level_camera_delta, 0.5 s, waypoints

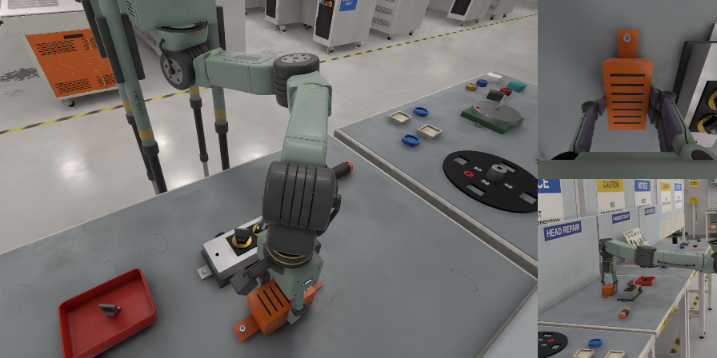R 39 461 213, 0 100 0, -56 -1 83, 55. Base. Camera 499, 3 67 74, 100 -4 0

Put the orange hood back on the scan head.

R476420550500500500491 B500500500
